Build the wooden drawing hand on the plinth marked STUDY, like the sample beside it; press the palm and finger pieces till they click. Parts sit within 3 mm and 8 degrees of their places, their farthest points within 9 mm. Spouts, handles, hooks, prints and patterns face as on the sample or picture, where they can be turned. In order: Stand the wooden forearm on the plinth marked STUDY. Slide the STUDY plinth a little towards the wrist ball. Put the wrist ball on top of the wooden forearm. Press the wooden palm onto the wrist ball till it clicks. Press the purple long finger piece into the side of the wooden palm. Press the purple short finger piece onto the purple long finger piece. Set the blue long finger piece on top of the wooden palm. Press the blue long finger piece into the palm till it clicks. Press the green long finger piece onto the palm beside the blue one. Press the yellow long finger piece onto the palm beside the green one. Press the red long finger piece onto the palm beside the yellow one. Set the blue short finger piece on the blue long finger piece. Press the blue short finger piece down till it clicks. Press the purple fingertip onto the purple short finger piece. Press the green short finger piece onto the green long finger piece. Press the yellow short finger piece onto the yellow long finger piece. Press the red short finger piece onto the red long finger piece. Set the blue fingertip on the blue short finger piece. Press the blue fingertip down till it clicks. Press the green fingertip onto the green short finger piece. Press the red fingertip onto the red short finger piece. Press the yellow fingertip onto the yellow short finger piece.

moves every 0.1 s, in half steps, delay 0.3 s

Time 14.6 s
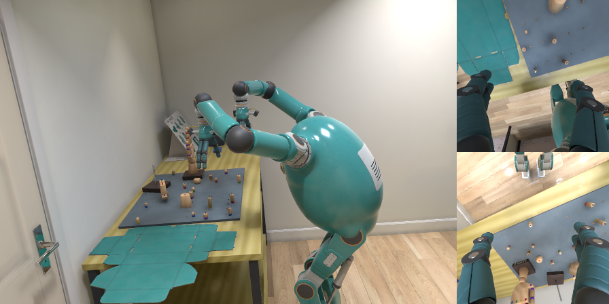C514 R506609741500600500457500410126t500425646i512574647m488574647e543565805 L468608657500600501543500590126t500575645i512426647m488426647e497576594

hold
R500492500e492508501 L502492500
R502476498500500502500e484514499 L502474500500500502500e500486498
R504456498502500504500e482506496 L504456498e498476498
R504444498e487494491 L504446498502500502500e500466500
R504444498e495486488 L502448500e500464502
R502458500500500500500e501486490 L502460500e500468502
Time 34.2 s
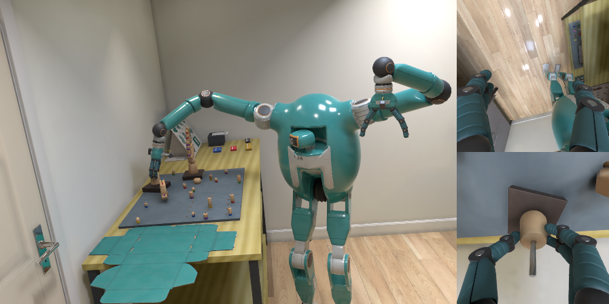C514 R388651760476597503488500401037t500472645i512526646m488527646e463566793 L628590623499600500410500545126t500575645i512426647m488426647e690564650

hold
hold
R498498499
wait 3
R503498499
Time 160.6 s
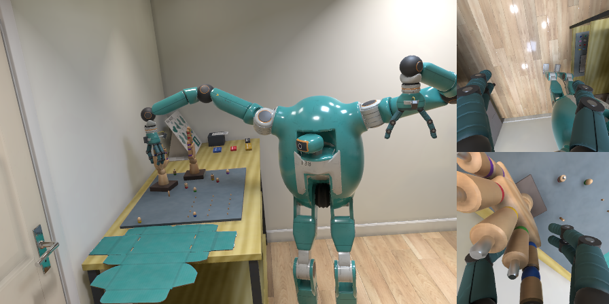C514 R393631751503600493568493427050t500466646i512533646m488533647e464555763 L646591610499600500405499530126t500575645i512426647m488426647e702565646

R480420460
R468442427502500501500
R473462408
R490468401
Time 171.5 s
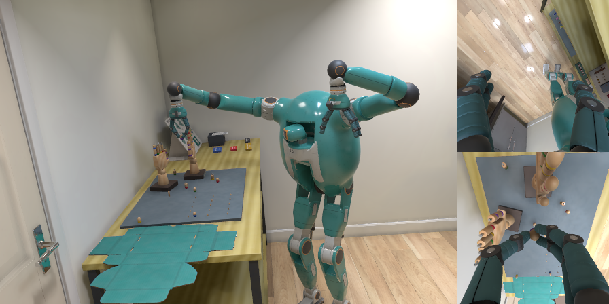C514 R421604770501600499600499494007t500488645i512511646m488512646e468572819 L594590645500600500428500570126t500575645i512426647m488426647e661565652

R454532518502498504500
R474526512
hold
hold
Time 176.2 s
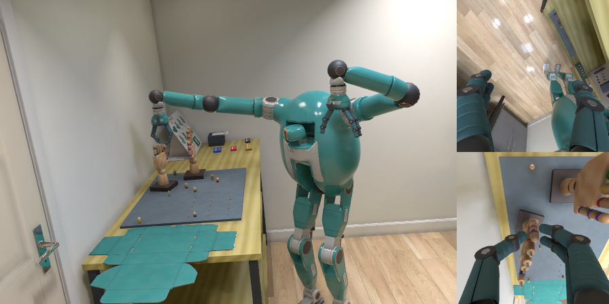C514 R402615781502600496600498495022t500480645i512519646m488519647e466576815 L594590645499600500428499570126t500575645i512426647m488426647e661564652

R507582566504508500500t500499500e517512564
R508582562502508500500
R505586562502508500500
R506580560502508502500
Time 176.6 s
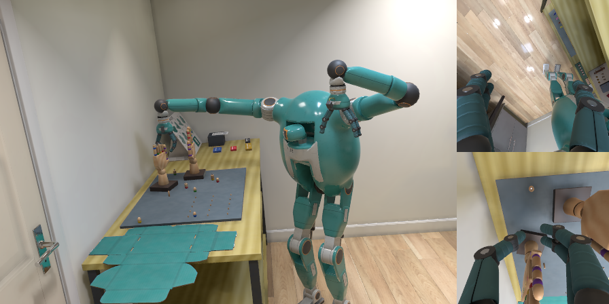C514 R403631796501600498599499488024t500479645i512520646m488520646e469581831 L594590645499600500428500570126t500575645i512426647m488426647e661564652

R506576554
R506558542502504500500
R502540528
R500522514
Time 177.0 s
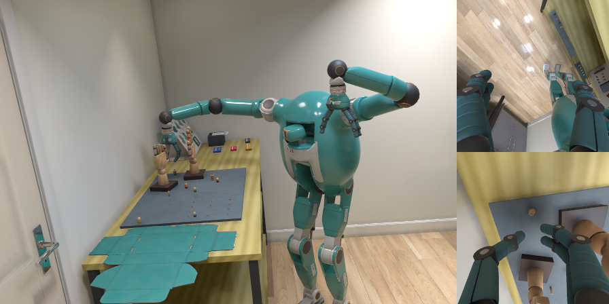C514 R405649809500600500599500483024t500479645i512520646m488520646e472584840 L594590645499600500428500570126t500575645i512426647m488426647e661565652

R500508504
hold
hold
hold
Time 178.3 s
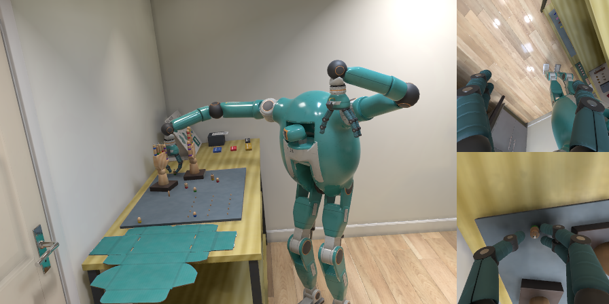C514 R404663811500600500598500481024t500479645i512520646m488520646e472590840 L594590645499600500428500570126t500575645i512426647m488426647e661565652

Rt500505500i500496500m500496500
hold
Ri500496500m500496500
Rt500505500i500496500m500495500
Ri500496500
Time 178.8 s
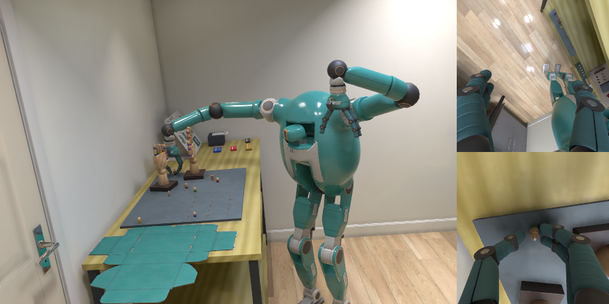C514 R404664811500600500598500481019t500482645i512518646m488518646e472590839 L594590645499600500428500570126t500575645i512426647m488426647e661565652

Rt500504500i500496500m500495500
Rt500504500i500495500m500495500
Rt500502499i500499499m500499499
Rt500505498i500497499m500497499
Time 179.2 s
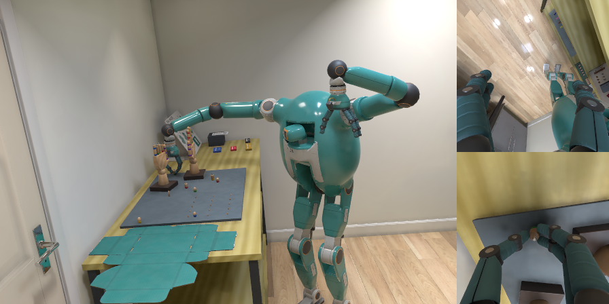C514 R404664811500600500598500481010t500486645i512513646m488513646e472590839 L594590645499600500428500570126t500575645i512426647m488426647e661565652

Rt500507497i500496498m500496498
Ri500495498
Ri500494498m500495498
Rt500506498
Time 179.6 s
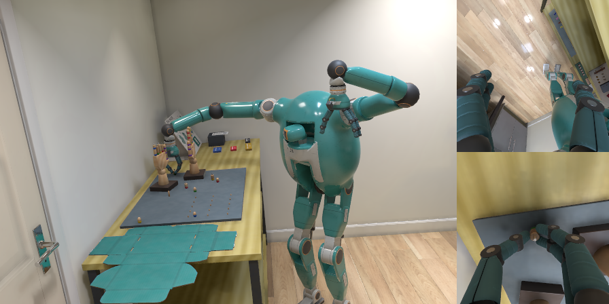C514 R404664811500600500598500481007t500488645i512513646m488512646e472590839 L594590645499600500428500570126t500575645i512426647m488426647e661565652

hold
Ri500494498
R500486502t500507497
R500462502i500493498
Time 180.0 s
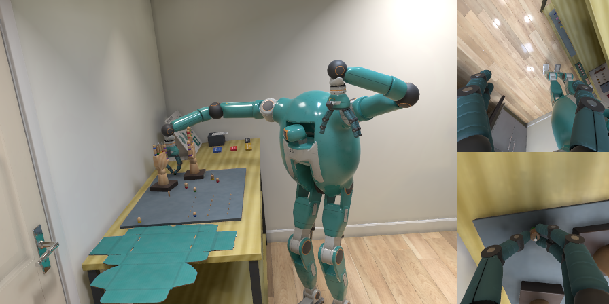C514 R404664811500600500598500481006t500489645i512512646m488511646e472590839 L594590645499600500428500570126t500575645i512426647m488426647e661565652

R500432506
R502408514
R502392520
R504390524
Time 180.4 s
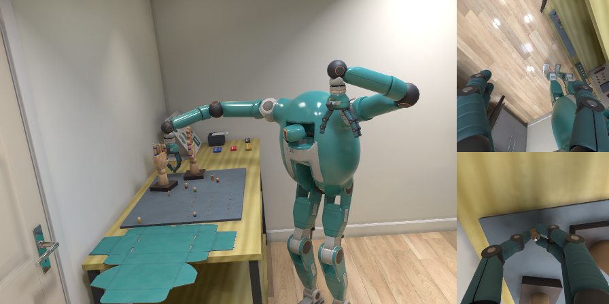C514 R404656812500600500598500482006t500489645i512512646m488511646e472587841 L594590645500600500428500570126t500575645i512426647m488426647e661565652

R504392524
R502392526
R502392526e502466492
R502392526500502500500
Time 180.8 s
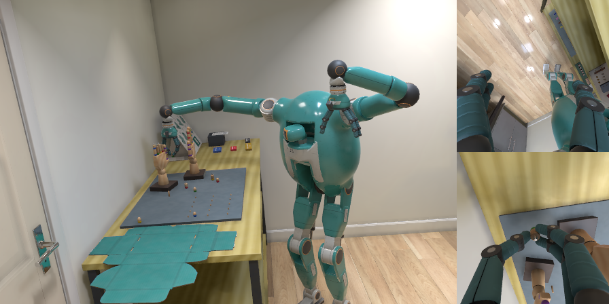C514 R404632817500600500598500482005t500489645i512512647m488511646e475578843 L594590645499600500428500570126t500575645i512426647m488426647e661565652

R504392526
R502396526
R502412522
R502438516500500498500
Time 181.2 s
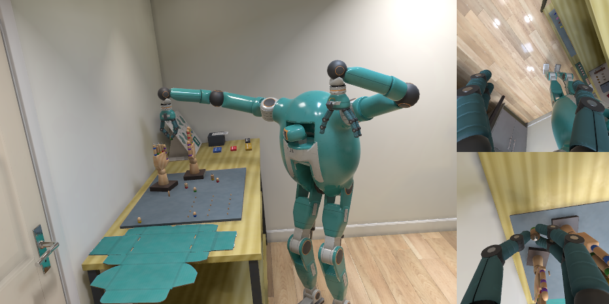C514 R405609823500600500598500481005t500489645i512512647m488511646e475572841 L594590645500600500428500570126t500575645i512426647m488426647e661565652

R502464510e498478478
R500484504e502482490
hold
R498502500502500500500
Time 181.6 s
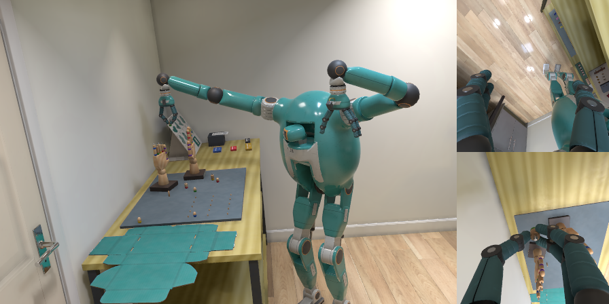C514 R405594826501600500598499482005t500489645i512512647m488511646e473567834 L594590645500600500428500570126t500575645i512426647m488426647e661565652

hold
hold
B503502502
B512508509
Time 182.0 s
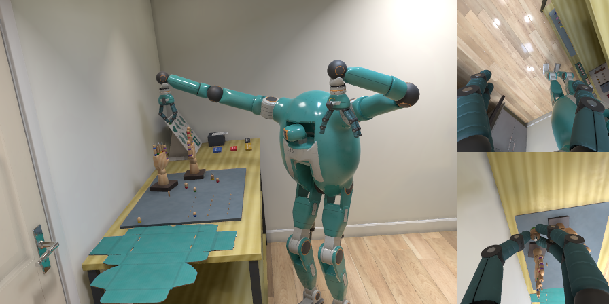C514 R405594827500600500598500482005t500489645i512512647m488511646e473566833 L594590645500600500428500570126t500575645i512426647m488426647e661564652

B525517518
R498500488 B536525526
R499500484 B543530531
B546532533
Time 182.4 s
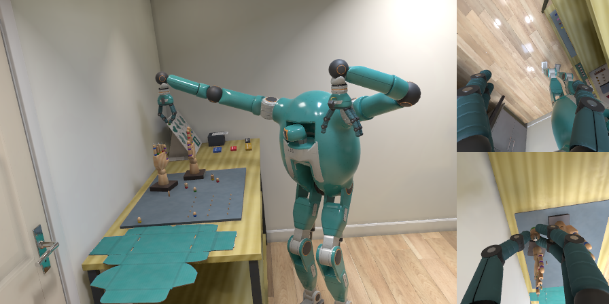C514 R403594818500600500599500484005t500489645i512512647m488511646e471566824 L596589641499600499426500568126t500575645i512426647m488426647e663564648

B544531532
B538526527
B529519521
B517511512
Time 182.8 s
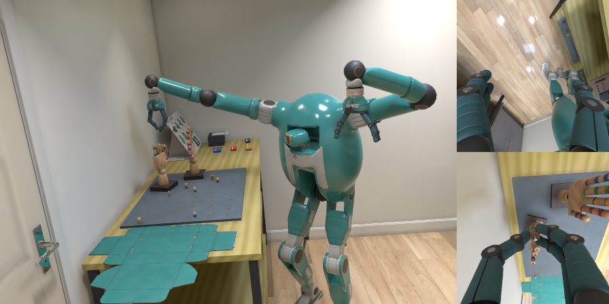C514 R396594774500600501600500494005t500489645i512512647m488511646e463566790 L605590617499600500420500560126t500575645i512426647m488426647e671564632

hold
Ri500492497m500496499
hold
hold
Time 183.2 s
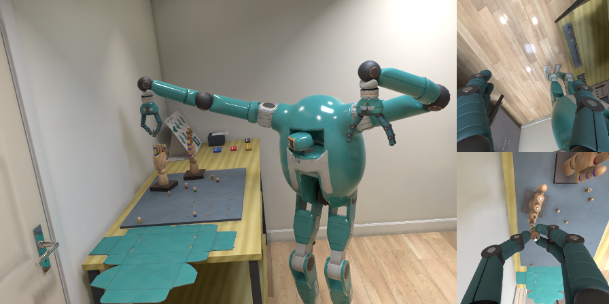C514 R395594755500600501600500498005t500489645i512512647m488511646e461566774 L610591606499600500418499557126t500575645i512426647m488426647e675564625

hold
hold
hold
hold
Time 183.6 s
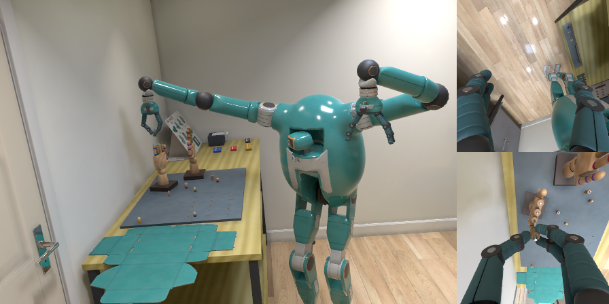C514 R395594757500600501600500498005t500489645i512512646m488511646e461566775 L610590608500600500418500557126t500575645i512426647m488426647e675564626

hold
hold
R507514497500510500500
R513528494500522502500
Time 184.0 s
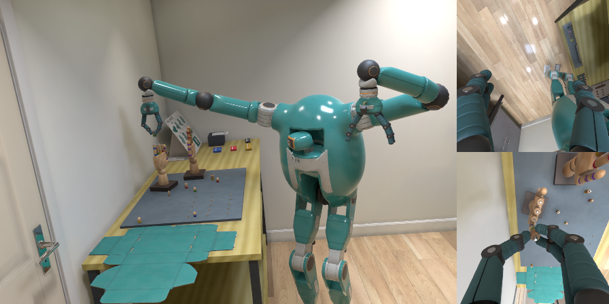C514 R395594757500600500600500498005t500489645i512512646m488511646e461566775 L610590608499600500418500557126t500575645i512426647m488426647e675564626

R511536498500526502500
R506534499498522500500
R502522498498514500500
hold
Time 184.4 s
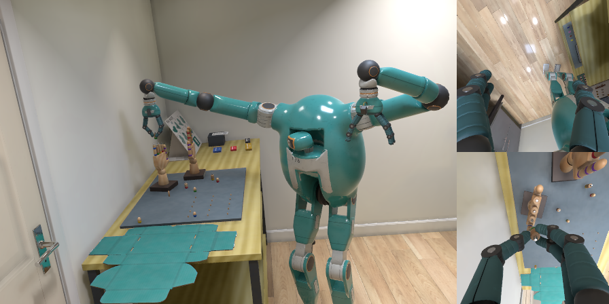C514 R396599756500600501599500485005t500489645i512512646m488511646e462568781 L610590608499600500418500557126t500575645i512426647m488426647e675564626

hold
R500500500
hold
R493504507500500498500
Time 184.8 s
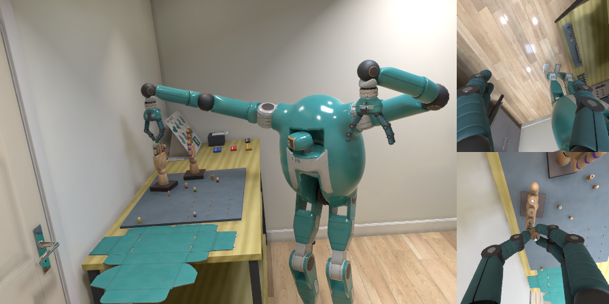C514 R397602756500600500598500479005t500489645i512512646m488511646e462568783 L610590608499600500418500557126t500575645i512426647m488426647e675564626

R487508514
R488514512501500496500
R495516507501500494500
R498514502
R498512502500500498500
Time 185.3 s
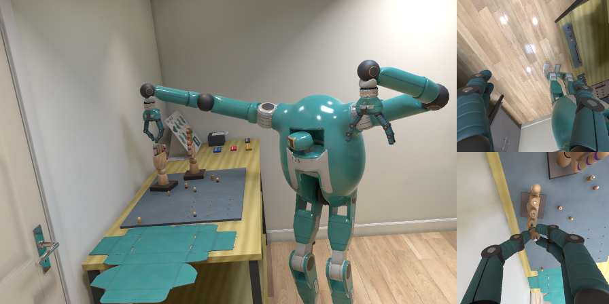C514 R395603758501600500598499479005t500489645i512512646m488511646e461569781 L610590608499600500418500557126t500575645i512426647m488426647e675564626

R500510500
R500510500
hold
hold
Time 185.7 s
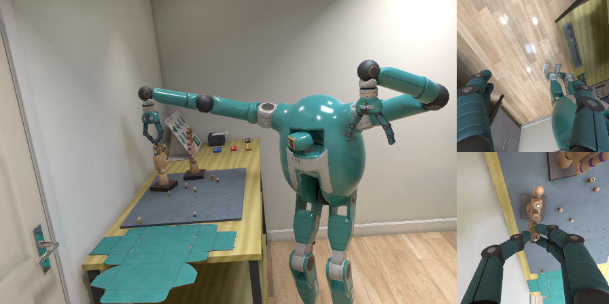C514 R395606758504600500598496479005t500489645i512512646m488511646e461570779 L610590608499600500418500557126t500575645i512426647m488426647e675564626

hold
R500504500t500513494i500486494m500490496
R500506500t500523487i500479489m500483492
R498510500t500527484i500476487m500480490
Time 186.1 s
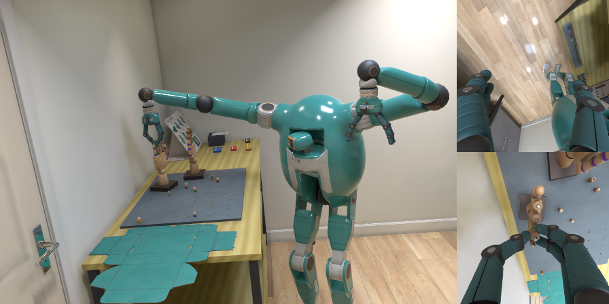C514 R395607758504600500598496479005t500489645i512512646m488511646e461570780 L610590608499600500418500557126t500575645i512426647m488426647e675564626

R498512500i500475487m500482491
R498516500m500484492
R496518499
R496520501
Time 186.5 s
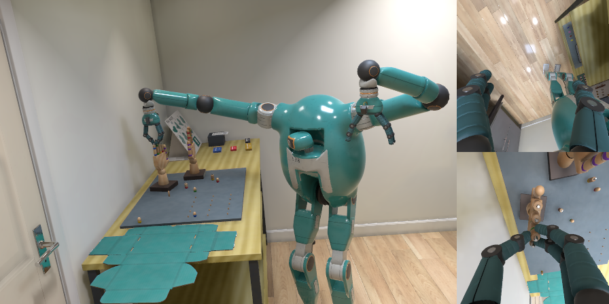C514 R395607758504600500598496479002t500490644i512511646m488507645e461571780 L610590608499600500418500557126t500575645i512426647m488426647e675564626

R496522501t500526484i500478489m500482491
hold
hold
R498510500
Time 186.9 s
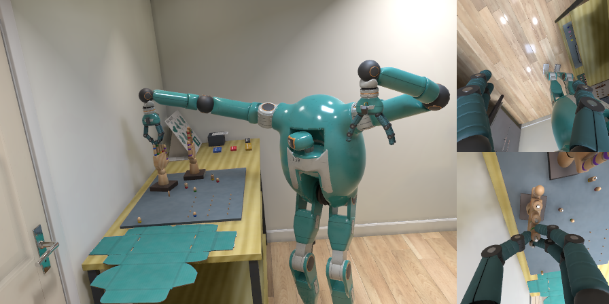C514 R395608758504600500598496479001t500491644i512511645m488507644e461571780 L610590608499600500418499557126t500575645i512426647m488426647e675564626

R500500500t500520489i500483492m500486493
R500500500t500507497i500494498m500495498
R502500500t500499500i500501500m500501500
Rt500498500i500501500m500502500
Rt500497500i500503500m500503500
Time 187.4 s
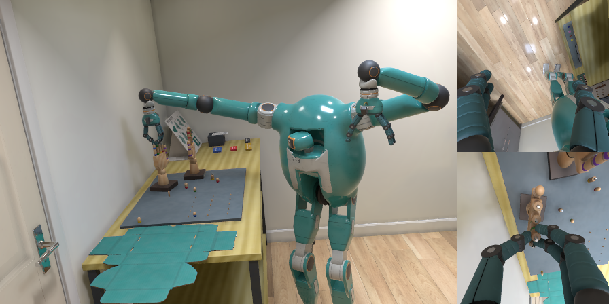C514 R395608758504600500598496479002t500491643i512512646m488507645e461571780 L610590608500600500418500557126t500575645i512426647m488426647e675565626

Ri500503500m500504500
Rt500498499m500504500
hold
Ri500500499m500502500
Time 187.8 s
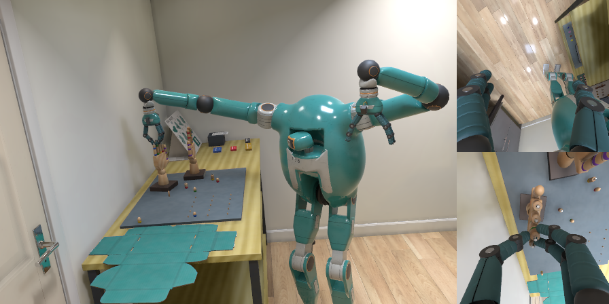C514 R395608758504600500598496479008t500487644i512514646m488509645e461571781 L610590608499600500418500557126t500575645i512426647m488426647e675564626

Ri500499500
hold
Rm500499500
hold
R500496498t500497501i500503500m500504501
R502478498t500495501i500504500m500506501
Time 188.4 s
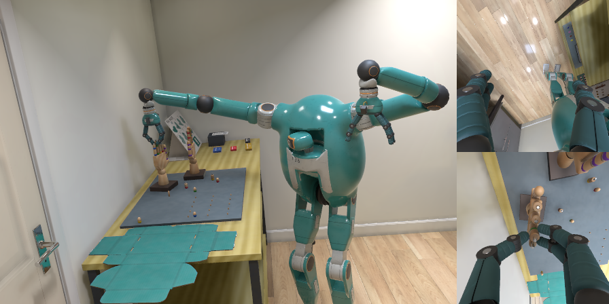C514 R395608758504600500598496479011t500485643i512515646m488513645e461571781 L610590608499600500418500557126t500575645i512426647m488426647e675564626

R509458495t500495502
R533456483t500496501i500503500m500504501
R560470472t500497501i500502501m500503501
R579498475500498502500
R591524479
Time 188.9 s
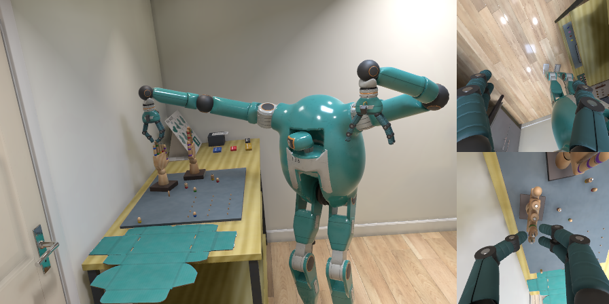C514 R396602757504600500598496479020t500481645i512518646m488518646e462568781 L610590608500600500418500557126t500575645i512426647m488426647e675564626

R593544488
R592558495498498500500
R590566505e560466563
R587570513
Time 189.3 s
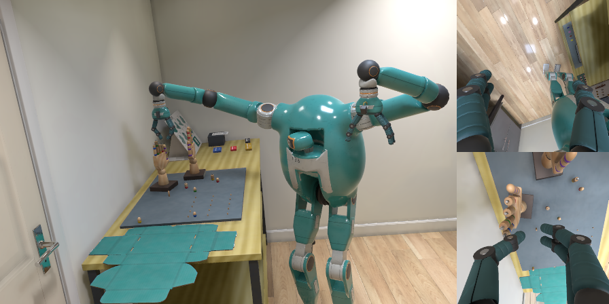C514 R414603753502600501598498480024t500479645i512520647m488520646e471563798 L610590608499600500418500557126t500575645i512426647m488426647e675564626

R580570520498500500500
R576574527
R570574532498498500500
R567576538
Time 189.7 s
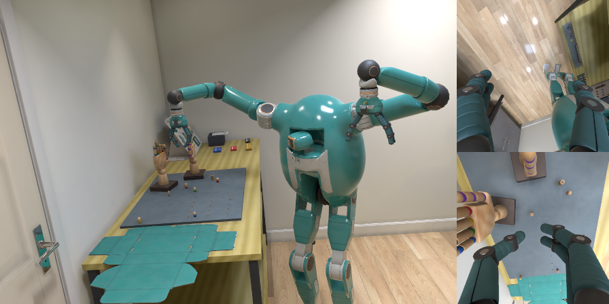C514 R432617754502600500598499480024t500479645i512520647m488520646e484556810 L610590608499600500418500557126t500575645i512426647m488426647e675564626

R562576543500498500500
R557576546500498500500
R549578545
R542576542
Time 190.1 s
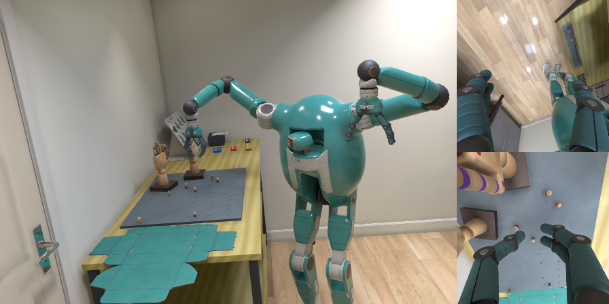C514 R447633761501600500598499481024t500479645i512520647m488520646e495551816 L610590608499600500418500557126t500575645i512426647m488426647e675564626

R527562531500498502500
R515546521
R507526509500500500500
hold
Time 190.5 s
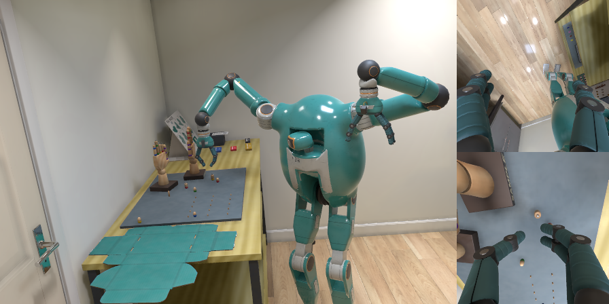C514 R457649771501600500598499482024t500479645i512520647m488520646e498549817 L610590608499600500418500557126t500575645i512426647m488426647e675564626

hold
hold
R498514500
R498528502
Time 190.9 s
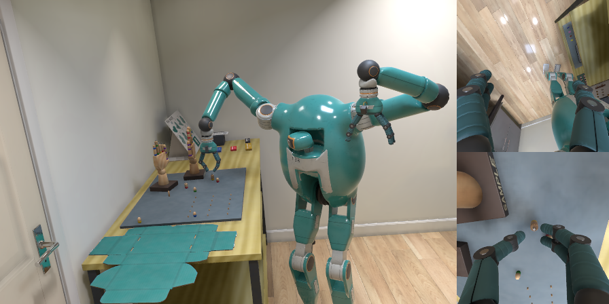C514 R458654773500600500598500482024t500479645i512520647m488520646e498549817 L610590608499600500418500557126t500575645i512426647m488426647e675564626

R500534502
R500530500
R500526500
R500518500
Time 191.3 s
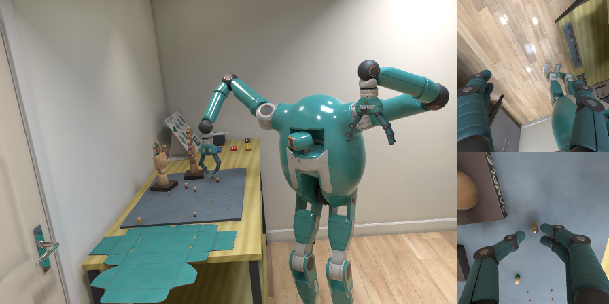C514 R458659773500600500598500482024t500479645i512520647m488520646e495551816 L610590608499600500418500557126t500575645i512426647m488426647e675564626

R500510500
hold
hold
Rt500503500i500495500m500496500
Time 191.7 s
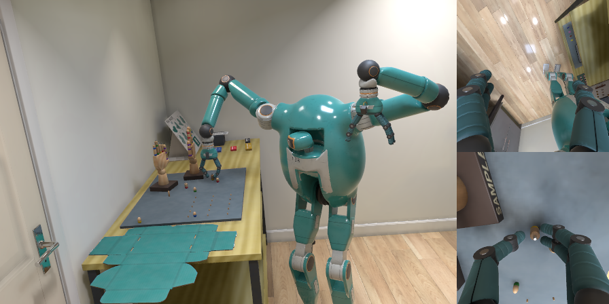C514 R458663773500600500598500482024t500479645i512520647m488520646e492552814 L610590608499600500418500557126t500575645i512426647m488426647e675564626

Rt500504500m500495500
Rt500504500i500494500
Rt500504500i500494500m500495500
Rt500504500i500494500m500495500
Rt500504500m500495500
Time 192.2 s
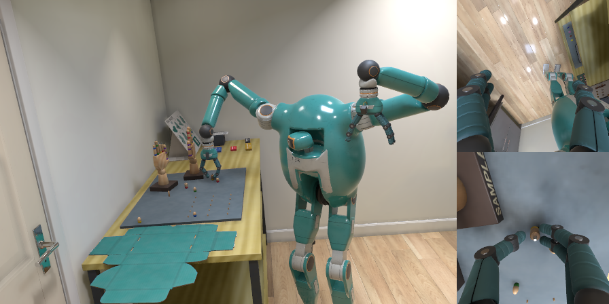C514 R458663773500600500598500482018t500482645i512517647m488517647e492552814 L610590608499600500418500557126t500575645i512426647m488426647e675564626

Rt500504500m500496500
Rt500501500m500499500
Rt500503499i500496499m500497499
Rt500506497i500494497m500495497
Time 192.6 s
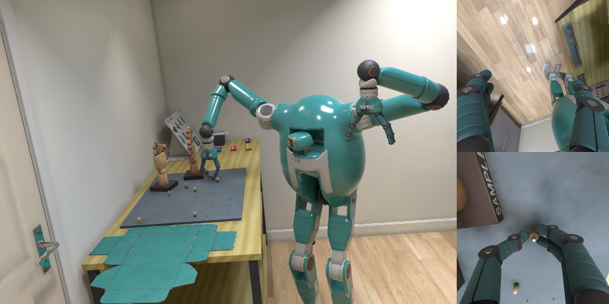C514 R458663773500600500598500482009t500486645i512511647m488512647e492552814 L610590608499600500418500557126t500575645i512426647m488426647e675564626

Rt500508496i500493497m500494497
hold
Rt500508497m500493498
hold
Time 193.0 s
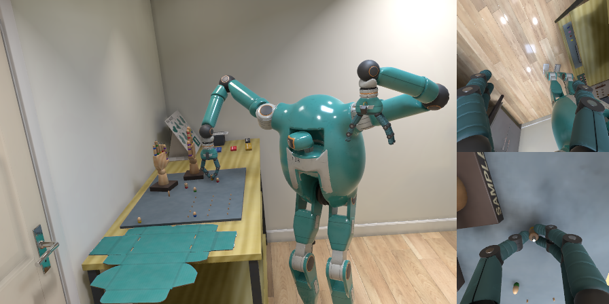C514 R458663773500600500598500482006t500487645i512509646m488511646e492552814 L610590608499600500418500557126t500575645i512426647m488426647e675564626

hold
R498476500e518498511
R497448495500498500500e533492518
R490424488e537490519
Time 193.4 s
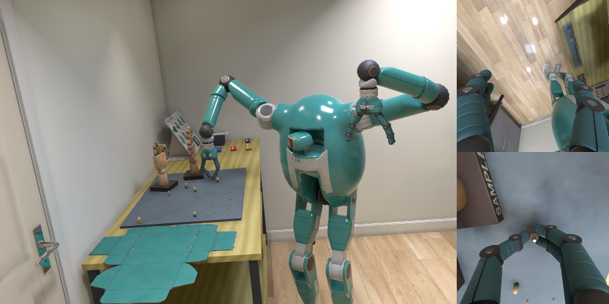C514 R458663773500600500598500482005t500487645i512509646m488511646e492552814 L610590608499600500418500557126t500575645i512426647m488426647e675564626

R483408479500496500500e530492515
R471404471500494500500
R461408465500492500500
R452414461500492500500
